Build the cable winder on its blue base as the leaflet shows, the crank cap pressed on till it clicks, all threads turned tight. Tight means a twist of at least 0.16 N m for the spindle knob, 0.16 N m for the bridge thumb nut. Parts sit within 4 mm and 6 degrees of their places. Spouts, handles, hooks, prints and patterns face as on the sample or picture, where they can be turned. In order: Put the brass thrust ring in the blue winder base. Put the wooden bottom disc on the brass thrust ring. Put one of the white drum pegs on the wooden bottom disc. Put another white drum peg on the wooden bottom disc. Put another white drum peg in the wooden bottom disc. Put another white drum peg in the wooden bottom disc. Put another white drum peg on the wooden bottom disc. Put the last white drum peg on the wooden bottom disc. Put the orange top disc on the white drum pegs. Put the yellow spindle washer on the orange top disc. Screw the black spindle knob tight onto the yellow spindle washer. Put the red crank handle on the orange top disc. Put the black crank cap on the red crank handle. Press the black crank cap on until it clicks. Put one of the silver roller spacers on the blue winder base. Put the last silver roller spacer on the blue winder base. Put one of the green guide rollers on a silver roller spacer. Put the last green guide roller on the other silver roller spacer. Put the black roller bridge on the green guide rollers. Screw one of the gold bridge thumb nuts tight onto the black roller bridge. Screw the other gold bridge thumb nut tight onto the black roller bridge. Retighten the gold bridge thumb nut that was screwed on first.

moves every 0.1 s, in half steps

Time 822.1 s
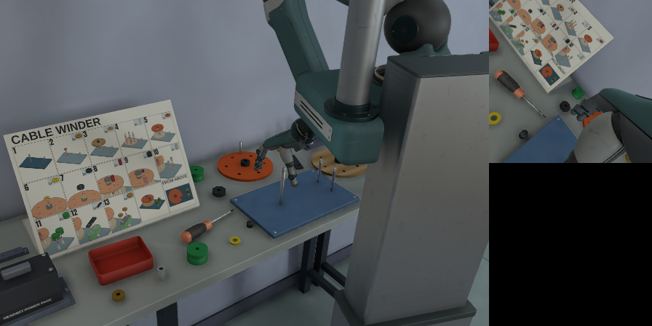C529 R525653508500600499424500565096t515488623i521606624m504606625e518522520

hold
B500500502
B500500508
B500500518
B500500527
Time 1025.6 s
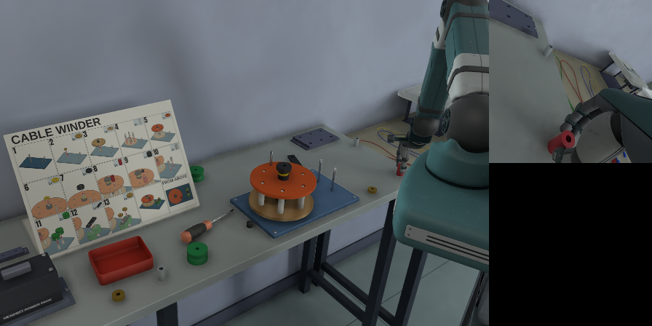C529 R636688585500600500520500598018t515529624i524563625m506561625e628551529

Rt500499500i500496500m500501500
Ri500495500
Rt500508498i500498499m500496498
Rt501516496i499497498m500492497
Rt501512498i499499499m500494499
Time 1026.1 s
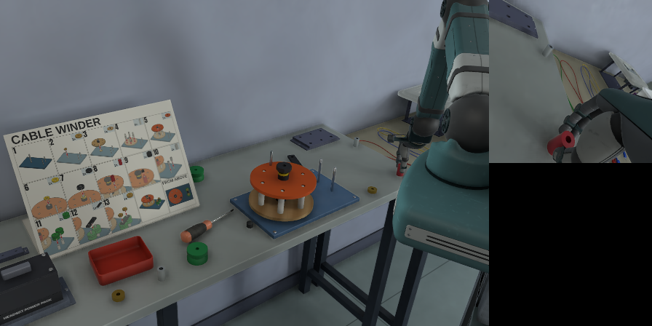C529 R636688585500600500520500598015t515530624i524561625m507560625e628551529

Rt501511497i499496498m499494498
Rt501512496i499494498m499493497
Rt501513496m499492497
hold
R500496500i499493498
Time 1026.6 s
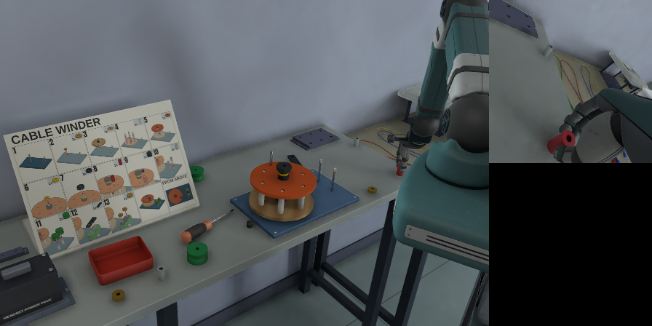C529 R636688585500600500520500598014t515531624i524561625m506559625e628551529

R500482500
R497464500
R492444497
R482430491500496500500
R467418489500494500500
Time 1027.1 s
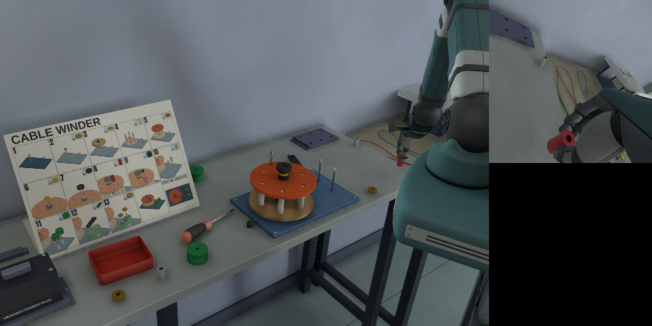C529 R635679585500600500519500598014t515531624i524561625m506559625e626542524

R453414485500490500500
R439418481500488500500t502514496m500493497
R429424479500484500500t502516495i498492498m500492496
R420434477500482500500t502518494i498491497m500491495
R414444473500482500500m500491496
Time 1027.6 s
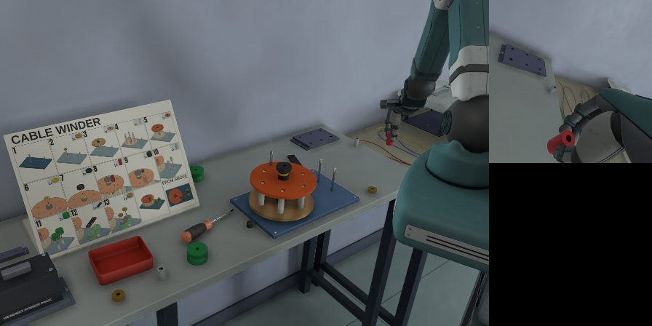C529 R618656579500600501506499600013t515531624i524561625m506559625e617525510

R407454471498480501500
R403462470498478501500
R400470469500476500500
R397476469500476500500
R395484469501476502500
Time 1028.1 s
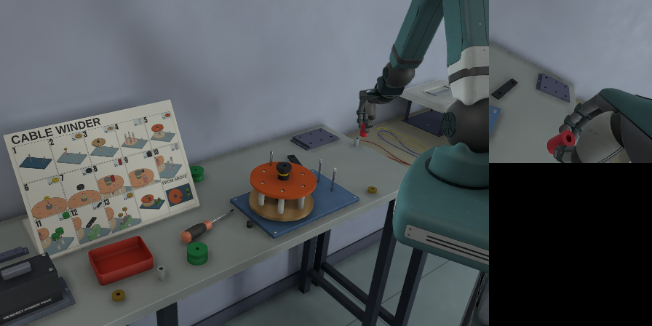C529 R593646571500600501486499599013t515531624i524561625m506559625e607517499

R393492467501474502500
R393496467500474500500
R392500466498474501500
R392502466500474503500
R392502466501474502500
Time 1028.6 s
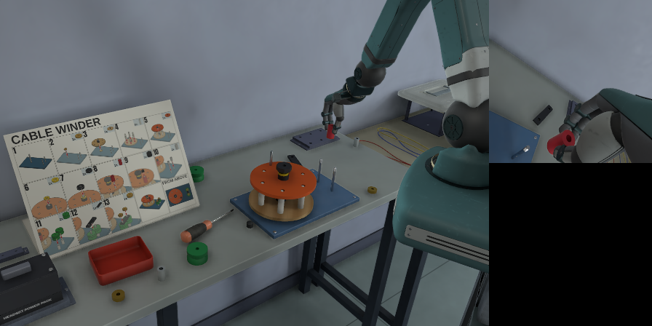C529 R569645564500600501465499594013t515531624i524561625m506559625e597517495

R393500467501476502500
R393500467500476503500
R394502465498476501500
R396506465500476500500
R407508469501480502500
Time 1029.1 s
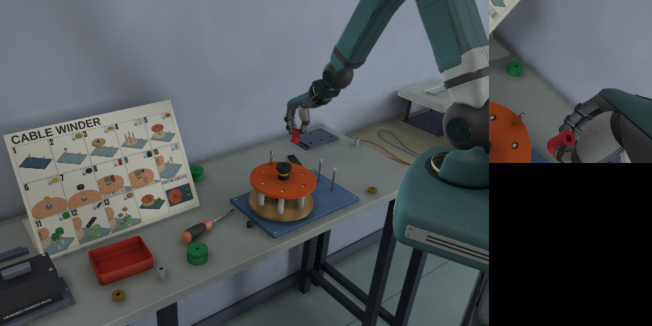C529 R540645554499600502443498582013t515531624i524561625m506559625e586519493

R420510474501484502500
R441512480500488500500
R459510485500492500500
R477508491
R489506493501498502500
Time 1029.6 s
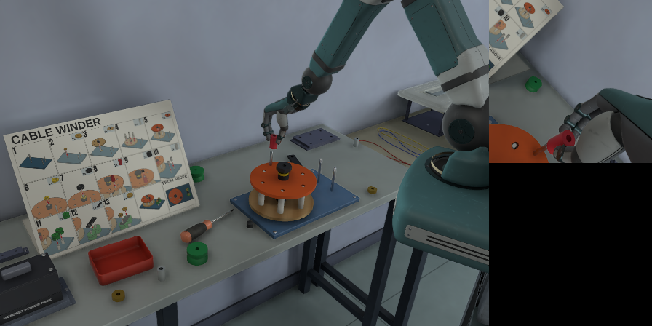C529 R526648550499600502435498576013t515531624i524561625m506559625e580522494

hold
hold
hold
R500502500
R498504501
R498506501502498499500
